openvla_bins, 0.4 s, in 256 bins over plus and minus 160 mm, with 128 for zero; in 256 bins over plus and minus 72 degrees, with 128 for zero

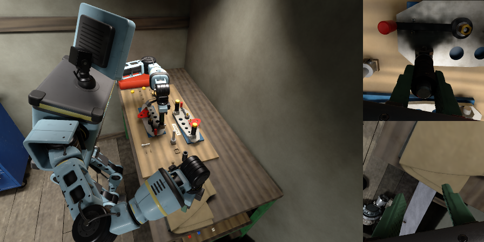R 23 306 713, -9 74 67, 45 -57 69, 52. L -120 -17 1165, -8 74 66, -19 -66 72, 28. Base. Camera 903, 9 -74 -67

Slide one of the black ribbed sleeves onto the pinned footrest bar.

128 128 128 128 128 128 122 128 128 127 128 128 128 98 128 128 128
